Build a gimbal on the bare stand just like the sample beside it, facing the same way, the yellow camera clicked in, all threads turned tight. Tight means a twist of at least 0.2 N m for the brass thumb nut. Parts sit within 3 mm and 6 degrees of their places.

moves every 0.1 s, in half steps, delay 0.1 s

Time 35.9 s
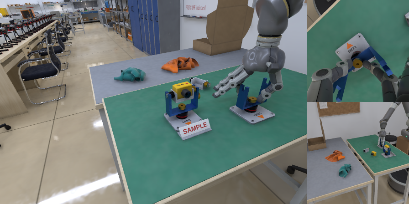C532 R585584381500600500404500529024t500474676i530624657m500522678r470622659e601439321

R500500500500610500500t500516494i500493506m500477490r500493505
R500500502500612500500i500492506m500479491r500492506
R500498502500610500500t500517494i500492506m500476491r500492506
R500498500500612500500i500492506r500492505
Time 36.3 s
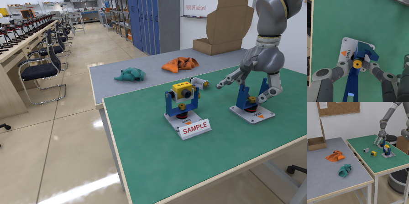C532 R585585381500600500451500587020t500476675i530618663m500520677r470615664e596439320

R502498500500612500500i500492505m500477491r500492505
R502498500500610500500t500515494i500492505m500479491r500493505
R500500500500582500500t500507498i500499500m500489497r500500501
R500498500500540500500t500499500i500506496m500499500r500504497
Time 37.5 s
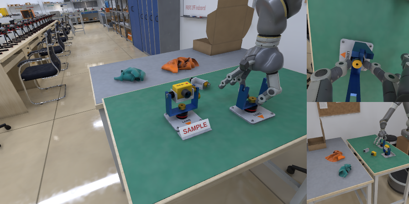C532 R584584382500600500452500588027t500472676i530614666m500523677r470612667e597439320

R500500498500404500500i500502498m500501500r500504497
R500500500500446500500t500499500i500503497m500501500r500505496
Ri500505496r500505496
Ri500503497r500504496
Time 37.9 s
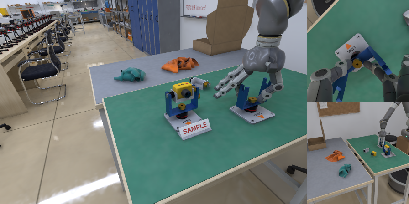C532 R584584381500600500405500530030t500472676i530618663m500526678r470620661e602439321

Ri500503497r500503497
R500500500500500500500t500505500i500505495m500495500
R500500500500496500500
R500500500500508500500
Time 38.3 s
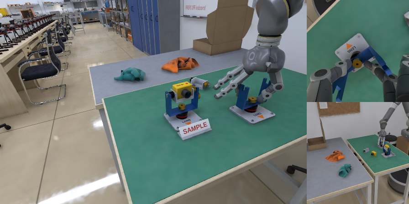C532 R584584381500600500404500530029t500472676i530617663m500525678r470624657e602439321

R500500500500552500500t500503499i500506495m500495498r500499501
R500500500500594500500t500509496i500502498m500486494r500495504
R500500500500610500500t500514494i500497503m500478490r500493506e469502494
R500500502500610500500t500515494i500492507m500479491r500492506
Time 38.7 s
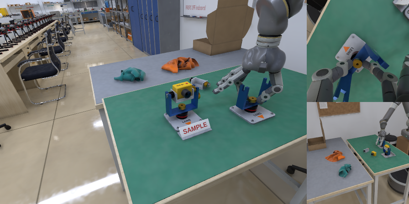C532 R585584381500600500422500562022t500475676i530621660m500521677r470623658e599439320

R500498502500610500500t500516494i500492506m500476490r500492506
R502498502500612500500t500519493i500492506m500473488r500492506
R502498500500610500500i500494504r500492505
R502498500500608500500t500517494i500499500m500476490r500494504
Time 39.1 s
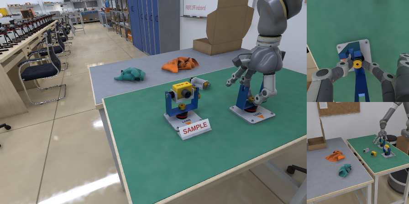C532 R585585382500600500496500600020t500476675i530610669m500519676r470613666e593439319

R500498500500576500500t500507498i500502498m500490497r500500499
R500498500500530500500t500499500i500505497m500501500r500505497
R500498500500470500500t500498500m500502500
R500498500500418500500t500497500m500502500
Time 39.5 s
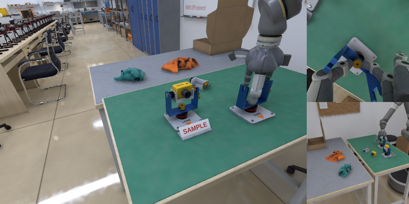C532 R585584381500600500549500587021t500475675i530604673m500520677r470610667e590439318

R500500500500394500500
R500500500500388500500
R498500500500388500500i500505496m500501500r500503498
R498500500500390500500i500507495m500502500r500504497
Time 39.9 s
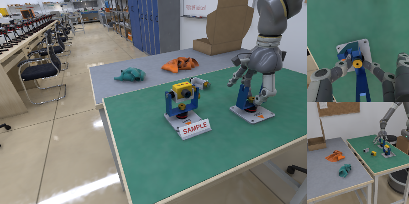C532 R585584382500600500479500598026t500473675i530609670m500522677r470614666e595439319

R500500498500390500500i500508494r500505496
R500500498500390500500i500506495m500502500r500506496
R500500500500410500500t500504500i500511490m500497501r500508494
R500500500500450500500m500497501
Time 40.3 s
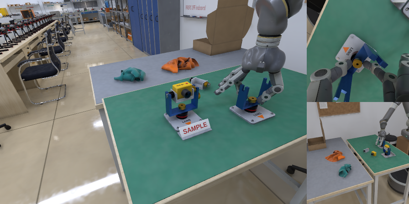C532 R584584381500600500412500548028t500472675i530614666m500524677r470619662e600439320

R500500500500504500500i500511491
R500500500500562500500t500504499i500507494m500494498r500499500
R500502500500600500500t500511496i500501499m500483493r500497503
R500502500500612500500t500517493i500494505m500475488r500493506
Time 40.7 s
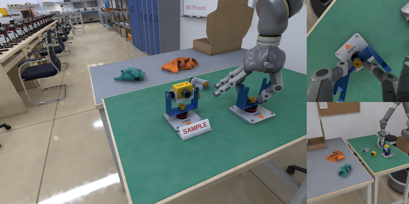C532 R585584381500600500412500548023t500475676i530622660m500522678r470623659e600439321

R500500500500612500500t500515494i500492506m500478490r500492506
R500498500500610500500t500518494i500492506m500475490r500491507
R500498500500610500500t500519493i500492506m500473488r500493505
R502498500500610500500i500492505r500493505e469502492
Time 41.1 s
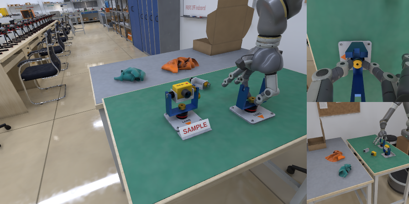C532 R585585381500600500479500598020t500476675i530614665m500520677r470614666e595439320

R502498500500604500500t500514495i500495503m500479492r500497502
R500498500500568500500t500505499i500501499m500493498r500501499
R500498502500520500500t500499500i500506496m500501500r500504497
R500498502500458500500t500498500m500502500
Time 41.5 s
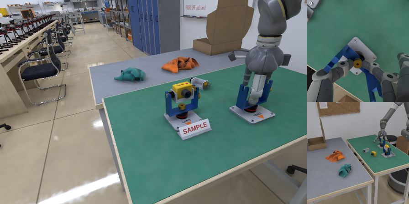C532 R585585381500600500545500589020t500476675i530607670m500520677r470608670e589440318

R500500500502410500500t500497500m500502500
R500500500500392500500
R500500500500388500500t500499499
R498500500500388500500i500504497m500502500r500504497
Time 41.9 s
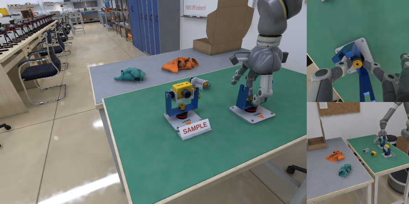C532 R585584381500600500507500600026t500473676i530613666m500522677r470612667e593439319

R500500498500390500500t500499500i500506496r500506495
R500500498500390500500t500500501m500502500
R500500498500390500500t500499501i500508493m500501501r500509493
R500500500500418500500t500504501m500497501r500508493
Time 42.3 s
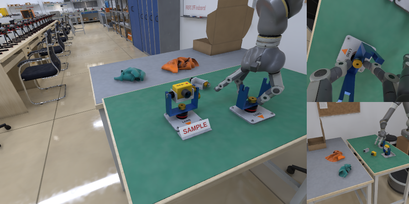C532 R584584381500600500422500562029t500472675i530619662m500524677r470617663e599439320

R500500500498460500500t500505500r500506495
R500500500498516500500t500501500m500499500
R500502502500574500500t500511496i500497502m500484494r500497503
R500502500500604500500t500513495i500493506m500479492r500493506
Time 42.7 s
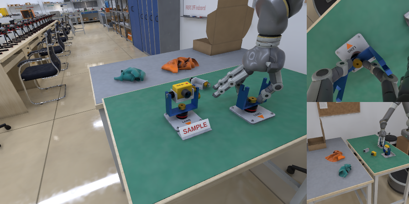C532 R585584381500600500406500535025t500474676i530624657m500522678r470625657e601439321

R500500500500612500500t500513495i500492506m500481492r500493506
R500500500500612500500i500492506r500492506
R500500500500610500500i500492506m500482493r500492506
R500498500500610500500t500513496i500492505m500481493r500492506
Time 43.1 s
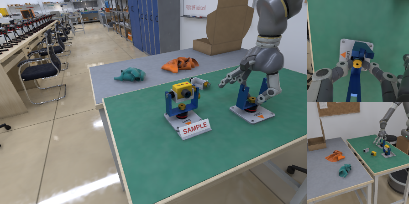C532 R585585382500600500463500593020t500476675i530616664m500519677r470618663e596439320

R500498500500610500500t500513495i500492505m500481492r500492505
R500500500500596500500t500509497i500496502m500487495r500496502
R500498500500558500500t500502499i500503498m500497499r500503498
R498498502500508500500t500499500i500506497m500501500r500506496
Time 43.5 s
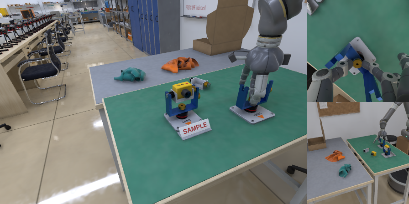C532 R585585381500600500542500591021t500475675i530607669m500520677r470608670e591439319

R494498503502450500500t500498500i500505497m500502500
R498498502502406500500t500497500m500502500
R500498500500390500500
R500500500500388500500m500501500
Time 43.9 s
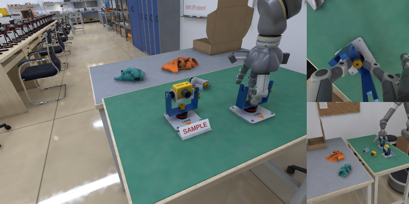C532 R585584382500600500513500599026t500473676i530612666m500522677r470613666e593439319

R498500500500390500500t500501500i500505497m500503500r500505497e517500504
R500500498500390500500t500500501i500508494r500508494
R500500498500390500500i500509493m500503500r500508494
R500500500500392500500t500499500
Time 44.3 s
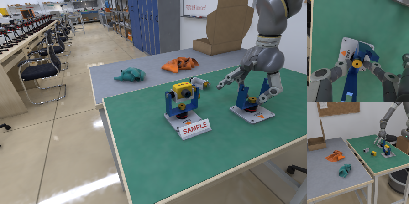C532 R584584381500600500434500575029t500472676i530617663m500525678r470618663e597439320

R500500500500428500500i500504497r500503497
R500500500500474500500i500502498r500502498
Ri500501499r500503497
Ri500501499r500505496
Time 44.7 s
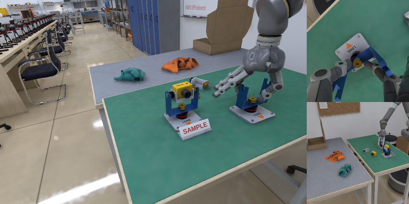C532 R584584381500600500405500530031t500471676i530624658m500526678r470622660e601439320

Rt500502500m500499500r500503497
R500500498498498500500t500505500m500496500
R500500500498496500500r500501499
R500500500500532500500t500504500m500496500
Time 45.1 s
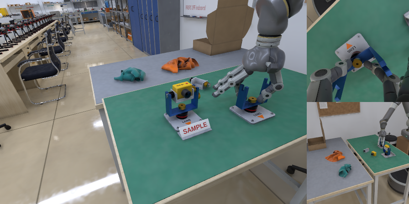C532 R584584381500600500404500529029t500473676i530625657m500525678r470624658e601439321

R500502500500580500500t500504499i500499501m500495499r500499501
R500502500500606500500t500513495i500494505m500482493r500494505
R500500502500612500500t500521491i500493506m500471486r500493506
R500500502500612500500t500519492i500492506m500474488r500492506
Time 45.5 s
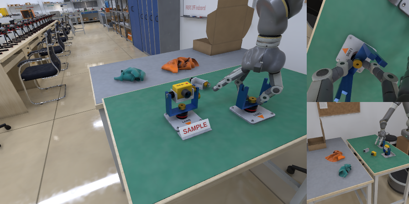C532 R585585381500600500430500572021t500475676i530623658m500520677r470623658e598439320

R502500502500610498500t500520493i500492506m500474489r500492506
R502498500500610498500t500519493i500492506r500492506
R502498500500610500500i500492505r500492505
R502498502500590500500t500511496i500498501m500485494r500498501
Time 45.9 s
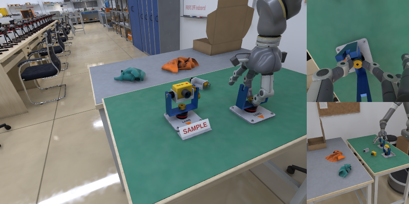C532 R585585381500600500509500600019t500477675i530613666m500520677r470613666e592439319

R502498502500550500500t500501500i500504497m500498500r500504497
R496498502502496500500t500499500i500506496m500501500r500506496
R495498505502438500500t500498500m500502500
R496498502502400502500m500502499
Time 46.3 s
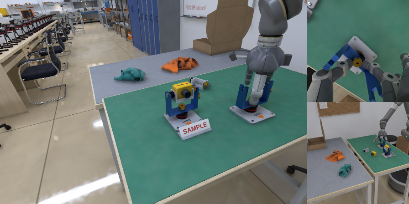C532 R585585381500600499545500589023t500475676i530613666m500521677r470613666e590440319

R500498500500390502500t500499499
R500500498500388500500
R498500500500388500500
R498500500500390500500
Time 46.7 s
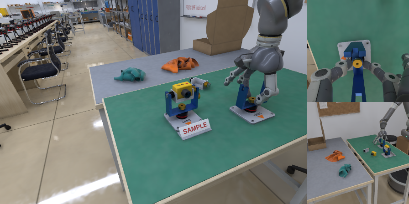C532 R585584381500600500466500594026t500473675i530615665m500523676r470615665e596439319

R500500498500390500500
R500500498500398500500t500498501i500510492m500500502r500510492
R500500500500434500500m500499502
R500500500500480500500
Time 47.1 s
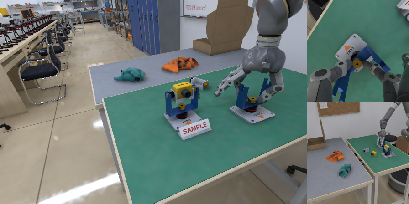C532 R584584381500600500408500538027t500473675i530617663m500523677r470617663e601439321

R500502500500540500500t500504499i500502498m500496499r500502498
R500502500500590500500t500503500i500501499m500498500r500501499
R502502500498610500500t500505500e469502496
R502500502500612500500t500503499m500495498
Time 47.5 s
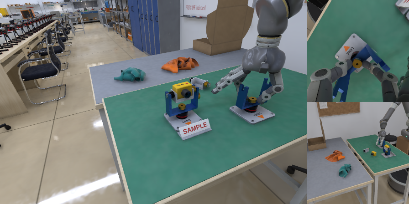C532 R584585381500600500419500559024t500473675i530624657m500521678r470624657e600439320

R500500502500610500500t500511496i500495504m500480492r500495504
R500500500500610500500t500519493i500493506m500470486r500493506
R502500500500610500500t500517493i500492506m500473488r500492506
R502498498500610500500t500517494i500493505m500475489r500493505
